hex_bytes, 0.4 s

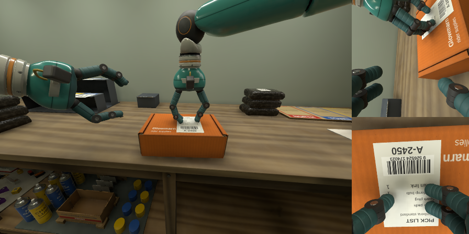R 41 145 348, 2 100 0, -100 2 3, 36, tips 0 -28 146, 12 25 146, -12 25 146. L -149 70 301, 66 36 66, -6 90 -43, 66, tips 0 42 145, 12 -41 147, -12 -41 147. Base. Head -2 23. Camera 1056, 0 38 92, 100 0 0

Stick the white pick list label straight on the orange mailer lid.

6D37FD818800800800B1680080C7F680080D7FB800800800800800800800800800792800800800800800800800800800800800800800800
